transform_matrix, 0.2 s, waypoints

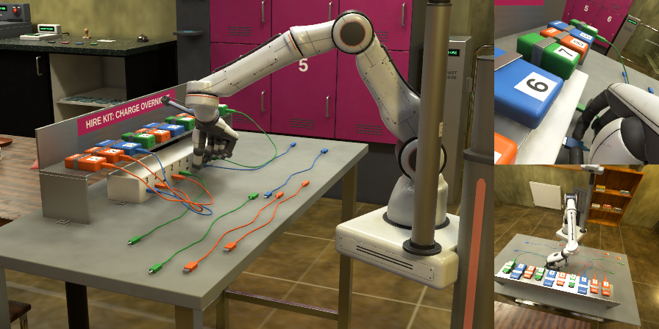R 621 259 843, 23 6 -97, 38 -92 3, 1, tips 23 50 154, 28 82 157, 9 64 88, -15 61 79, -32 60 72. Base. Camera -864 1466 1401, 70 -66 -28, -68 -73 0
matrix: 0.897 0.381 0.226 0.621 0.377 -0.924 0.065 0.259 0.233 0.027 -0.972 0.843; gripper: 0.001; thumb: 0.023 0.050 0.154; index: 0.028 0.082 0.157; middle: 0.009 0.064 0.088; ring: -0.015 0.061 0.079; little: -0.032 0.060 0.072
base: 0.000 0.000 0.000

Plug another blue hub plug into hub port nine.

matrix: 0.896 0.384 0.224 0.620 0.380 -0.923 0.064 0.259 0.231 0.028 -0.973 0.843; gripper: 0.000; thumb: 0.029 0.075 0.142; index: 0.031 0.057 0.141; middle: 0.009 0.064 0.089; ring: -0.015 0.062 0.078; little: -0.031 0.060 0.072
